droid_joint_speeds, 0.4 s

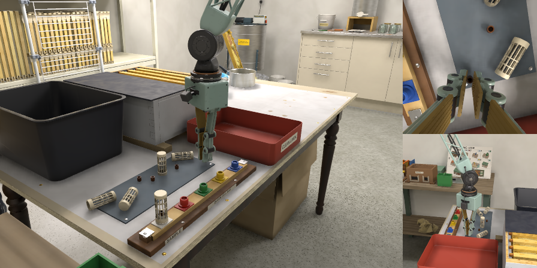R joints -18 52 102 -1 26 -50, 782 245 803, 1 0 -100, 94 -35 1, 10. Torso joints 148. Camera 219 1003 1250, 56 -74 -37, -79 -61 0

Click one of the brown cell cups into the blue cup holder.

[-0.09, -0.27, 0.44, 0.05, -0.16, 0.04, 1.00, 0.000]
